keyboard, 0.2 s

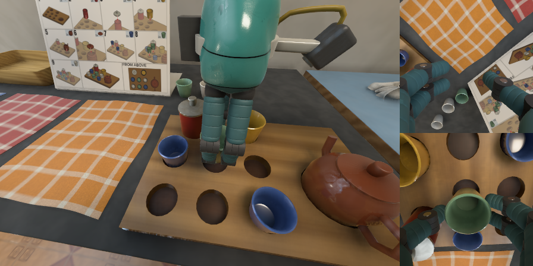R 28 143 133, -1 100 0, -14 0 -99, 42, tips 0 -29 145, 12 29 146, -12 30 146. L -231 -45 274, 0 100 2, -61 -1 79, 38, tips 0 28 146, 12 -27 147, -12 -27 147. Base. Head 9 46. Camera 1035, 0 72 70, 100 0 0

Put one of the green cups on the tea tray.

R> d1 f4 w1 x15
